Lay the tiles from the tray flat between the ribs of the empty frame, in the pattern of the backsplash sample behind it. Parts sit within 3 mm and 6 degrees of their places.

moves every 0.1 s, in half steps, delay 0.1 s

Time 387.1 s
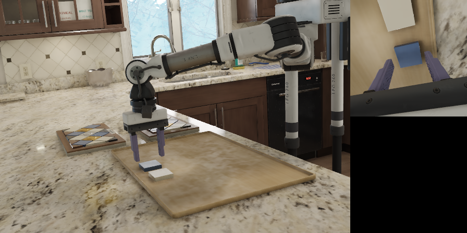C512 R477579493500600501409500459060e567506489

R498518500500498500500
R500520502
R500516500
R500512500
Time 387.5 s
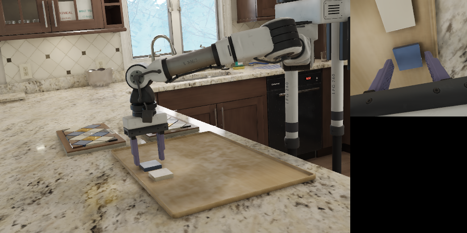C512 R477582493500600501409500458060e566508489

R500508500
hold
hold
R500500500500500500483
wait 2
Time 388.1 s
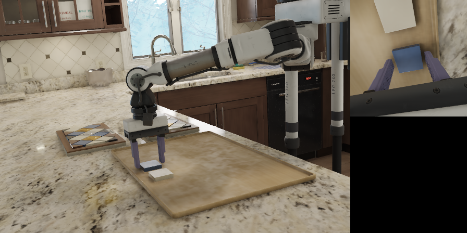C512 R477584493500600501409500458060e566508489

hold
hold
hold
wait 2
R500488500
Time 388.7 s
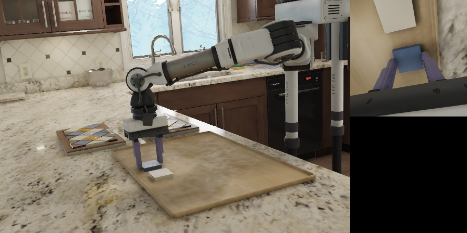C512 R477584493500600501409500458049e566508489

R500476502500502500500
R499466514500506500500
R497464532500510500500
R494468554500514500500
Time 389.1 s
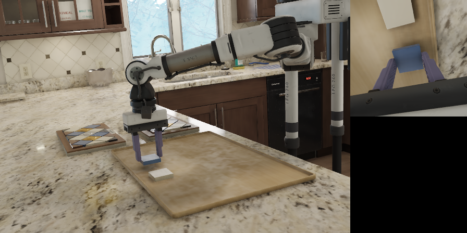C512 R477578496500600501407500462049e566505489

R491476574500516500500
R488486594500518500500
R487492604502518500500
R487496608502518500500
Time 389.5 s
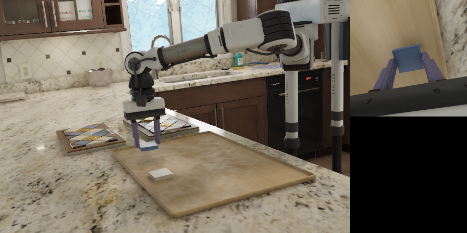C512 R475574514500600501403500474049e562502492

R487498610500518500500
R487500610500518500500
R489500610500516500500
R489500610500516500500
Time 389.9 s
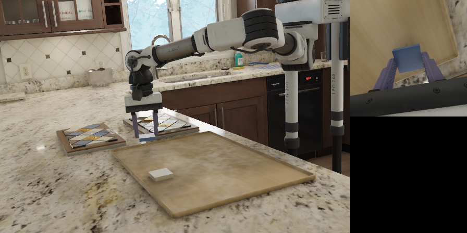C512 R472574537500600500401500486049e553501498

R487498610500518500500
R487498608502518500500
R487500608502518500500
R487500608500516500500
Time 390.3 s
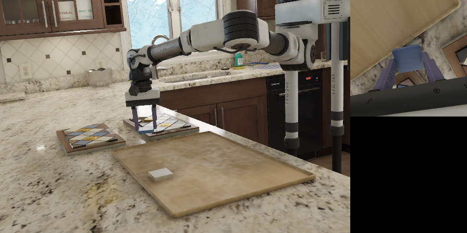C512 R470574558500600501400500498049e545500504

R487500610500516500500
R489500610500518500500
R489500608500518500500e449514560
R487500608500518500500
